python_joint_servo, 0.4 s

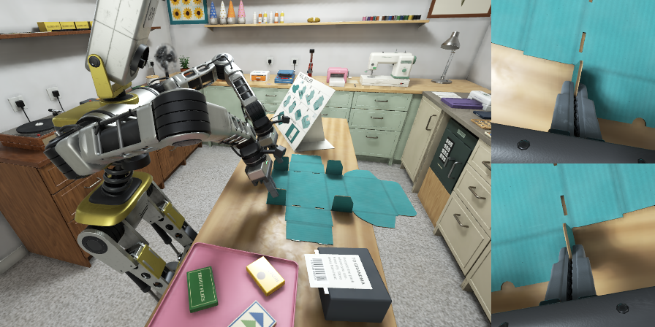R joints 113 14 -123 103 -103 61 -81, 491 -48 50, 45 -5 -89, -11 -99 0, 2. L joints 113 39 -125 108 -106 53 -110, 514 161 50, 45 -5 -89, -11 -99 0, 2. Torso joints 376. Base. Camera 465 -660 514, -9 86 -51, 100 9 -2
right.servo_j([1.975, 0.252, -2.152, 1.806, -1.798, 1.059, -1.407])
right.gripper.move(0.002)
left.servo_j([1.965, 0.673, -2.185, 1.890, -1.858, 0.923, -1.919])
left.gripper.move(0.002)
torso.move(0.376)
base.move(0.000, 0.000, 0.000)

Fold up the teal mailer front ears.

right.servo_j([2.032, 0.266, -2.154, 2.042, -1.856, 1.106, -1.194])
right.gripper.move(0.000)
left.servo_j([2.004, 0.750, -2.198, 2.142, -1.979, 1.000, -1.731])
left.gripper.move(0.000)
